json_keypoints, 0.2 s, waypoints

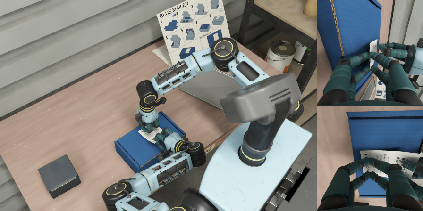R 502 -93 103, 2 0 -100, -99 14 -2, 0, tips 19 -7 128, 19 3 127, -19 5 127, -19 -5 127. L 423 -82 111, 84 -12 -53, 52 -8 85, 0, tips 19 5 130, 19 -7 129, -19 -4 131, -19 8 130. Base. Camera -43 454 1193, 42 -47 -78, -75 -67 0
{"right": {"points": [499.2, -92.5, 222.8, 511.8, -94.4, 103.1, 492.0, -91.6, 102.6], "thumb": [18.6, -7.0, 128.0], "index": [18.6, 2.5, 127.1], "middle": [-18.6, 4.6, 127.1], "ring": [-18.6, -5.0, 127.3]}, "left": {"points": [322.0, -67.0, 174.9, 428.1, -82.6, 120.0, 417.6, -81.0, 103.0], "thumb": [18.6, 5.1, 130.1], "index": [18.6, -6.7, 129.3], "middle": [-18.6, -3.8, 130.7], "ring": [-18.6, 8.0, 130.5]}, "base": [0.0, 0.0, 0.000]}

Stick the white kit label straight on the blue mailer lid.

{"right": {"points": [498.4, -93.0, 210.5, 510.9, -94.7, 90.8, 491.1, -91.9, 90.3], "thumb": [18.6, 1.4, 123.0], "index": [18.6, -10.9, 118.6], "middle": [-18.6, -9.3, 118.6], "ring": [-18.6, 9.5, 118.8]}, "left": {"thumb": [18.6, -2.3, 126.8], "index": [18.6, 3.8, 124.6], "middle": [-18.6, 7.1, 125.5], "ring": [-18.6, -2.3, 126.1]}, "base": [0.0, 0.1, 0.000]}
